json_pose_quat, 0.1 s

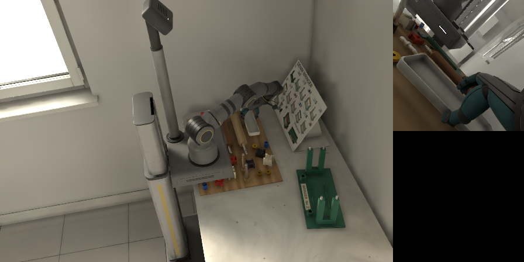R 344 301 813, -23 0 -97, -97 0 23, 54, tips 13 5 104, 17 71 105, 3 72 105. Base. Camera 2 -1339 2283, 2 74 -67, 98 -14 -12
{"arm": {"position": [0.344, 0.301, 0.813], "rotation": [0.081, 0.702, -0.702, -0.083], "gripper": 0.054, "thumb": [0.013, 0.005, 0.104], "index": [0.017, 0.071, 0.105], "middle": [0.003, 0.072, 0.105]}, "base": [0.000, 0.000, 0.000]}

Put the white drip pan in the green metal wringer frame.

{"arm": {"position": [0.344, 0.301, 0.818], "gripper": 0.039, "thumb": [0.014, 0.028, 0.102], "index": [0.017, 0.056, 0.103], "middle": [0.004, 0.066, 0.104]}}
